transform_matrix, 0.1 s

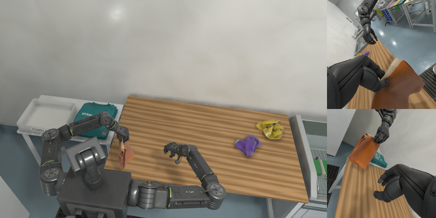R 473 -263 305, 12 17 -98, 56 80 21, 22, tips 13 22 104, 18 57 105, 3 57 105, -10 57 102, -24 59 92. L 508 15 328, 0 -2 -100, 0 100 -2, 4, tips 14 -24 105, 18 -40 105, 7 -41 105, -10 -39 103, -23 -40 92. Base. Camera -454 -319 1651, 69 7 -72, 14 -99 3
right matrix: -0.818 0.563 0.120 0.473 0.576 0.799 0.174 -0.263 0.002 0.211 -0.977 0.305; gripper: 0.022; thumb: 0.013 0.022 0.104; index: 0.018 0.057 0.105; middle: 0.003 0.057 0.105; ring: -0.010 0.057 0.102; little: -0.024 0.059 0.092
left matrix: -1.000 -0.004 0.004 0.508 -0.004 1.000 -0.021 0.015 -0.004 -0.021 -1.000 0.328; gripper: 0.004; thumb: 0.014 -0.024 0.105; index: 0.018 -0.040 0.105; middle: 0.007 -0.041 0.105; ring: -0.010 -0.039 0.103; little: -0.023 -0.040 0.092
base: 0.000 0.000 0.000

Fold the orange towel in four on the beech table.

right matrix: -0.817 0.564 0.119 0.474 0.576 0.799 0.175 -0.264 0.003 0.211 -0.977 0.313; gripper: 0.023; middle: 0.003 0.058 0.105; little: -0.024 0.060 0.092
left matrix: -1.000 -0.005 0.004 0.508 -0.005 1.000 -0.021 0.014 -0.004 -0.021 -1.000 0.336; gripper: 0.000; thumb: 0.017 -0.059 0.088; index: 0.015 -0.022 0.095; middle: 0.005 -0.032 0.100; ring: -0.010 -0.039 0.102; little: -0.023 -0.039 0.092
base: 0.000 0.000 -0.001
